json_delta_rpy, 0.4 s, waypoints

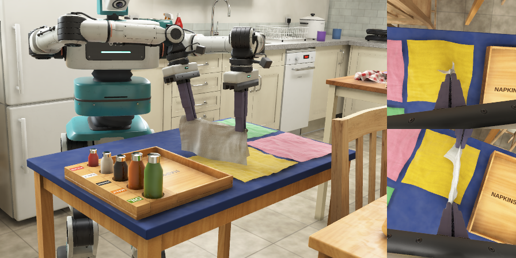R 408 200 129, 25 20 -95, 62 -78 0, 2. L 548 310 128, 4 3 -100, 62 -78 0, 2. Base. Camera 1791 -220 480, -92 29 -26, 29 96 3

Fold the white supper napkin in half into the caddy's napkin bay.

{"right": {"position": {"x": 0.0, "y": -0.5, "z": 0.0}, "rotation": {"roll": 0.0, "pitch": 0.1, "yaw": -0.1}, "grip": 0.01}, "left": {"position": {"x": 0.3, "y": 0.0, "z": -0.2}, "grip": 0.00}}
